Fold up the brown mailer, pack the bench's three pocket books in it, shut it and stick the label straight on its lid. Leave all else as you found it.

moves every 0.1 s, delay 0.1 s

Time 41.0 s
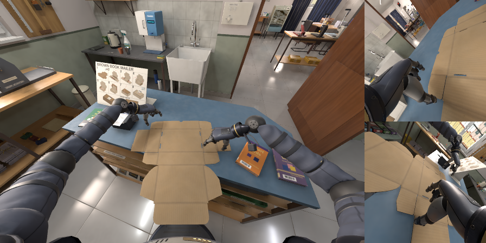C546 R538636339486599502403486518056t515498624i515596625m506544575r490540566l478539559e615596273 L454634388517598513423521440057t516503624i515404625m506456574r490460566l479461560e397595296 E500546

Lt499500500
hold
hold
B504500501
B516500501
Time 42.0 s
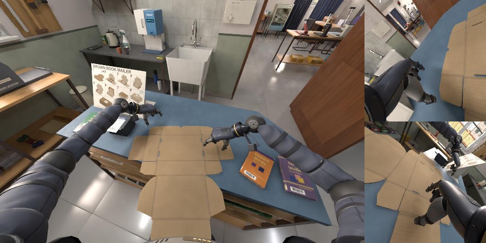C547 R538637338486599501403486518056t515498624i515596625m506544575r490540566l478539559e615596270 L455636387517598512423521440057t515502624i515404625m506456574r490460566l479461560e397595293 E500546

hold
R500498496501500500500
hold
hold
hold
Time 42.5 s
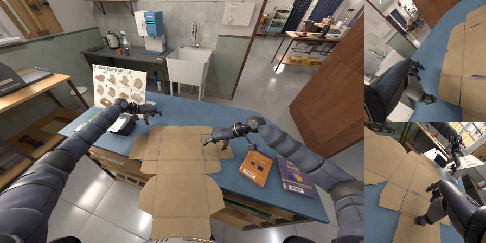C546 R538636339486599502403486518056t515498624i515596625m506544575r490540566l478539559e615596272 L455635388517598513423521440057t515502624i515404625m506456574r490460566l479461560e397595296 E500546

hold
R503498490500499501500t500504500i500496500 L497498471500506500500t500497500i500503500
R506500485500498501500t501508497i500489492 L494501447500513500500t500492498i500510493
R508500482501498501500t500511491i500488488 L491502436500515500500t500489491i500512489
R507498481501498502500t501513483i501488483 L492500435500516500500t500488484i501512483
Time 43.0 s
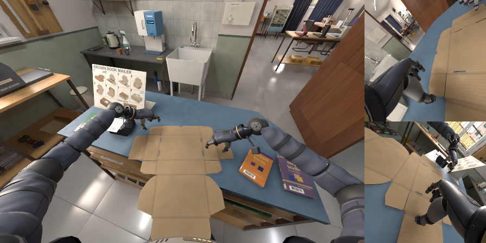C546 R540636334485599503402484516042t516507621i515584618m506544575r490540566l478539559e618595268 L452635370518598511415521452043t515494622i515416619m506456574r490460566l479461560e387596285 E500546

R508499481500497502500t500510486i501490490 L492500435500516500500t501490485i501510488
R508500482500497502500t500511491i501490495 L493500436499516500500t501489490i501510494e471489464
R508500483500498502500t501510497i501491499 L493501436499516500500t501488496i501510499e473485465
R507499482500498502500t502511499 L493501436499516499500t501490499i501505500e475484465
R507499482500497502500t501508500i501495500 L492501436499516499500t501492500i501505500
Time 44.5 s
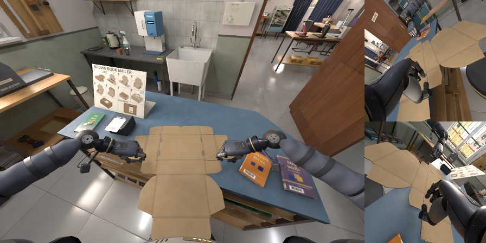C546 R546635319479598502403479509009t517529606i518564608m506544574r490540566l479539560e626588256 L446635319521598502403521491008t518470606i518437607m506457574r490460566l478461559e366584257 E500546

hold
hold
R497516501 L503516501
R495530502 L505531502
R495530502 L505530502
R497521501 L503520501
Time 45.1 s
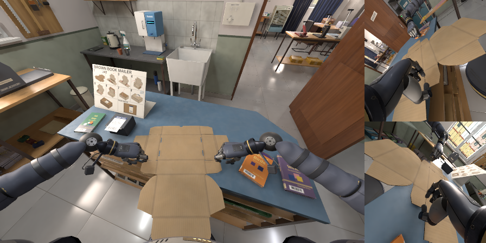C546 R545641320479598502403479509010t517529606i518565608m506544574r490540566l479539560e625591256 L448641320521598502403521491010t518471606i518435608m506456574r490460566l479461559e367588257 E500546

R499513500 L502513499
R499508499 L501508499
L500504500
hold
R498500500 L503500500
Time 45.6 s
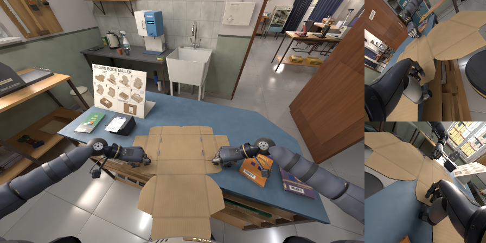C546 R544648320479598502403479509010t517529606i518565608m506544574r490540566l479539560e623595256 L448648320521598502403521491010t518471606i518435608m506456574r490460566l479461559e369592258 E500546

R495500500 L506499500
R493500500 L507499500
R493500500 L507500500
R495500500
R497499500t500501500 L502500500
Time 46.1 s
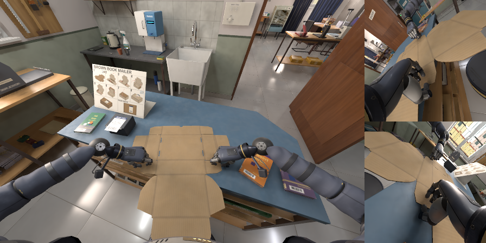C546 R542648320479598502403479509011t517528606i518565608m506544574r490540566l479539560e622596257 L451648320521598502403521491010t518471606i518435608m506456574r490460566l479461559e370593258 E500546

R498496500 L501497500t500500501
R499493500 L501493500
R499489500 L501490500
R498487500 L502487500
R496484500 L505484500
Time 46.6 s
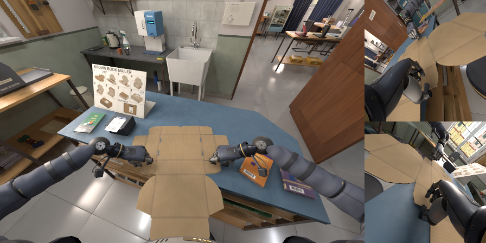C546 R541645320479598502403479509010t517529607i518565608m506544574r490540566l479539560e622595258 L452645320521598502403521491011t518471607i518435608m506456574r490460566l479461559e370592259 E500546

R493482500 L508481500
R488480500 L511480500
R483479500 L515479500
R478481499 L522481500
R473485500 L528484500e510506518
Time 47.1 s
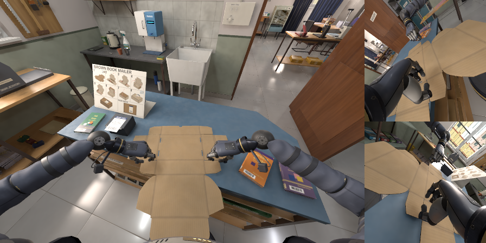C546 R536636320479598502403479509010t517529607i518565608m506544574r490540566l479539560e622594261 L457636320521598502403521491011t518471607i518435608m506456574r490460566l479461559e370591262 E500546

R467491500500499501500 L533491500500500499500e514510519
R464498500500500503500 L536499501500500497500e517516517
R466508499500500505500 L534508500500500495500
R470515500501500507500 L530515500501500493500
R477520500501500508500 L524520499501500492500
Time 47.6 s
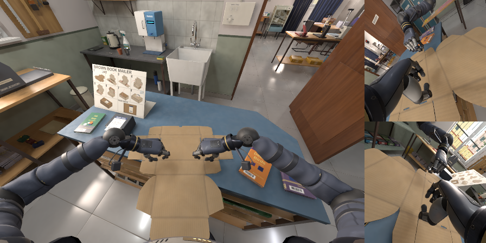C546 R518633320476597502403476509010t517529607i518565608m506544574r490540566l479539560e613602269 L474633320525597502403525491011t518471607i518435608m506456574r490460566l479461559e378598270 E500546

R483523499501500508500 L517523500501500492500
R489522499501500507500 L511522500501500493500
R493518500501500505500 L507518499501500495500
R497511500 L503511499
R499504500500500501500 L501504500500500499500
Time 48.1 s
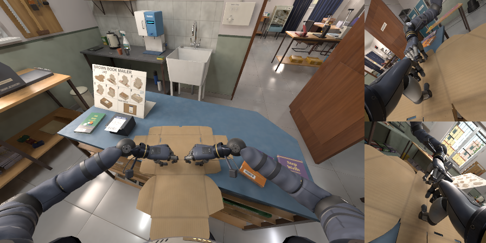C546 R509644320464593503407463508010t517529607i518565608m506544574r490540566l479539560e607610266 L484644320537593503407537492011t518471607i518435608m506456574r490460566l479461559e384607268 E500546

R500500500
hold
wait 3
R500500501
hold
hold
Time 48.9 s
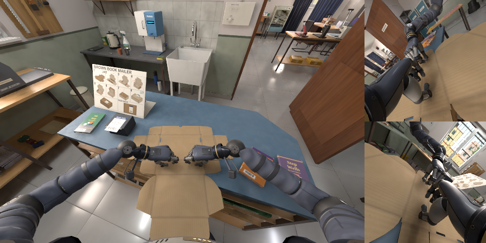C546 R509645320463593503408463508010t517529607i518565608m506544574r490540566l479539560e607611266 L484645320538593503408538492011t518471607i518435608m506456574r490460566l479461559e384607267 E500546

hold
R508482500500500493500 L492483500500500507500t499508500i499492500
R517465500499500487500 L483466500499500513500t498515503i498484504
R523460500499501488500 L478461500499500512500t497515510i497478515
R524465500499501491500e517473509 L477465500499500508500t499519516i499480516
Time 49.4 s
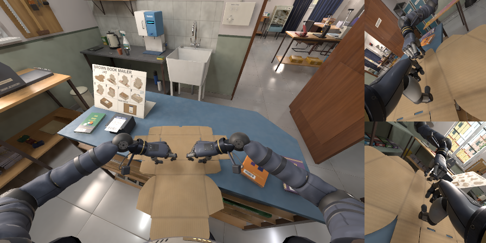C546 R514635320474596503404474508010t517529607i518565608m506544574r490540566l479539560e610606269 L479636320526596503404527492027t516482609i516423611m506456574r490460566l479461559e381602270 E500546

R522471506498503494500 L484470503500500506500t501516513
R516479513497507496500 L495477506501501505500t502511506i501494503
R506489523497513496500 L514486512503502505500t500504502i500497501
R498496531496517495500 L531493517504503507500t500503500
R494500534495519494500 L540496519505503508500t499502500
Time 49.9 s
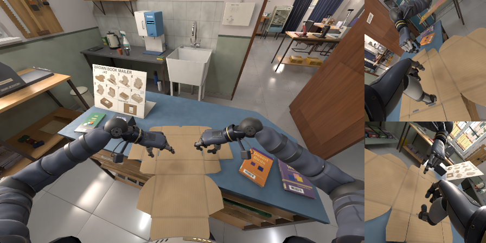C546 R523624327484599501404485524010t517529607i518565608m506544574r490540566l479539560e615597274 L477623324516599506401516494055t516501625i515404625m506456574r490460566l479461559e380595277 E500546

R493501534495520494500 L541497518505503509500t499501500
R492501533496520494500 L539499516505502508500
R492500533496520494500 L534503514505502507500t499500500
R492500534496520493500 L523513510503502504500
R492500535496520493500 L512522505502501502500
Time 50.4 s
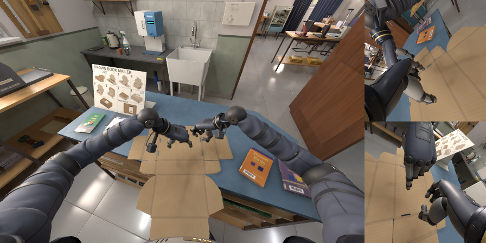C546 R519625346495600495418498558010t517529607i518565608m506544574r490540566l479539560e604598287 L496624333501599513400501500057t515502624i515404626m506456574r490460566l479461559e401598297 E500546

R491500534496520493500 L503529502
R491500533496520494500 L500531500
R492501534496520494500 L500529499
R493502534496520493500 L500525499
R494503534496519494500 L500519500
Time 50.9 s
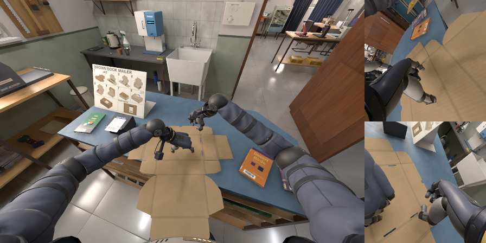C546 R516625364504599487446513583010t517529607i518565608m506544574r490540566l479539560e589596300 L498639334500599514400500500057t515502624i515404626m506456574r490460566l479461559e405603295 E500546

R494508532496516495500 L500513500
R496518528498511496500 L500510500
R498529525500506497500 L500510499
R500537523500502499500 L500510499
R500538520 L499513500
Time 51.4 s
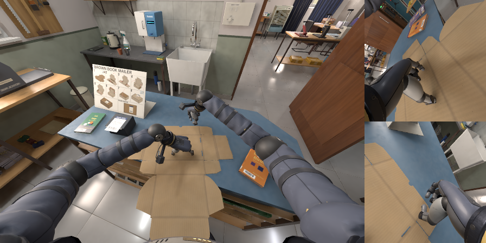C546 R514634380507598480467521592010t517529607i518565608m506544574r490540566l479539560e573593309 L499645334501599515400501500058t514504624i515405626m506456574r490460566l479461559e405606293 E500546

R500526513
R500511506 L498513501t502497501
Li501498500
hold
Lt503496501i502498499
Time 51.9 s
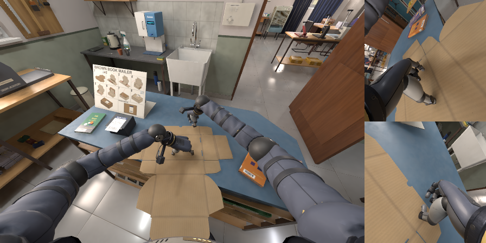C546 R514643384507598480467521592010t517529607i518565608m506544574r490540566l479539560e568595310 L499645334501599515400501500058t514504624i514405626m506456574r490460566l479461559e405606294 E500546

Li502497499
R500502503 Lt503495501
R500502504
R500502504
Lt503495501
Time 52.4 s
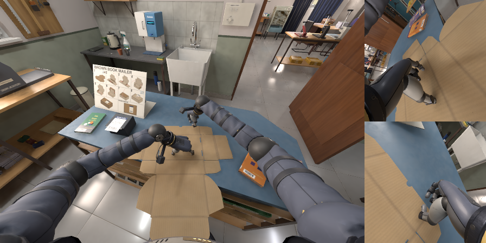C546 R514643385507598480467521592010t517529607i518565608m506544574r490540566l479539560e568595310 L499645334500599515400500500059t514504624i515405625m506456574r490460566l479461559e405606294 E500546

Lt503494501
hold
R499503502
R498510503 Lt503494501
R497516503 Lt503493501
R498516502500501500500 Li502497501
R500511502
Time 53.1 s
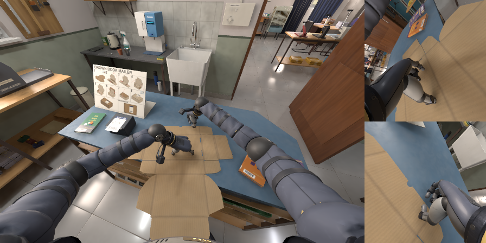C546 R513646385507598480466521592010t517529607i518565608m506544574r490540566l479539560e566596309 L499645335500599515400500500058t515504624i515404625m506456574r490460566l479461559e405606294 E500546

R501506502 Lt503493501
Lt502494501i500499500
Lt501491501i500506501m500500499r500500499l500500499
R500502501 Lt501486501i500512501m500500497r500500497l501500497
R501502498 Lt501481501i500517501
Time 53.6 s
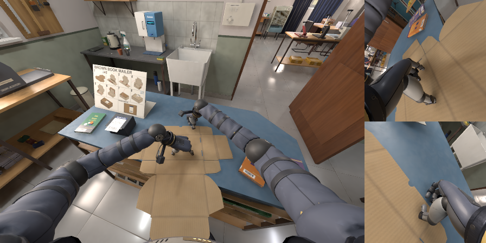C546 R513649385507598481467520592010t517529607i518565608m506544574r490540566l479539560e566597309 L499645334500599515400500500059t514503624i515403626m506456573r490460565l478461559e405606294 E500546

R501501494 Lm500500497r500500497l501499497
R501501492 Lt502483502i501514502m500500497r500500497
R500502493 Lt502487501i501510501m500500497r500500497l500500498
R500503495i500497499 Lt502491501i501507501m500500497r500500497l500500498
R499503497i501495498 Lt502492501i501505501m500500497l500500498
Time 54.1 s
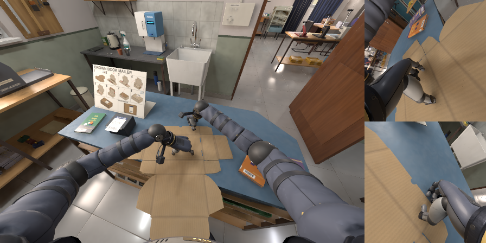C546 R513648382507598482468520593012t517529606i517570609m506544574r490540566l479539560e569598307 L499645334501599515400501500057t513503624i514405626m506456568r490460561l479460555e405606293 E500546

R499501498i501493498 Lt502494501i501503500r500499499l500499499
R499497498i501492497 Lt502495501i501502500r499498500
R499494498i502490497e504495502 Lt502496501i501501500m500500502r499499501l500500501
R499492497498499500500i502489496 Lt501496501m500500503r500500502l500501502
R499492496i502488495 Lt501497501m500500504r500500503l500501503
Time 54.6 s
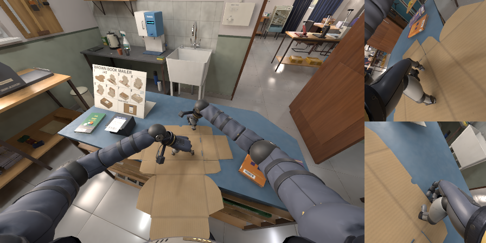C546 R513646382507598481468520592013t517529606i516571610m506544574r490540566l479539560e570597307 L499645334501599515400501500058t514503624i515405625m506456567r490459560l478460554e405606293 E500546

R499492495498499499500i502487494
R499491493497499499500i503486494 Lm500500502r500500502l501500502
R498491491i503485493 Li500500501m500500502r500500502
R498491490497499500500i503484493
R498494490496499499500i503483493 L497514501i500499500l500500501
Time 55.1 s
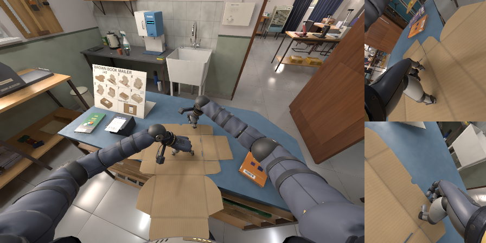C546 R513640380508597479468523592012t517529606i517570609m506544574r490540566l479539560e571595308 L499645334501599515400501501058t514503624i515406626m506457571r490459564l479460557e405606293 E500546

R498499491497499499500i503484493 Lt501493501i500504500
Ri503485494 Lt501488501i500509500m500500498r500500498l500500498
R498506495i502489497 Lt501485501i500512501m500500497r500500497
Ri501493500 Lt501487501i500510501m500500497
Ri500497503 Lt501491501i500506501m500500497r500500497l501499498
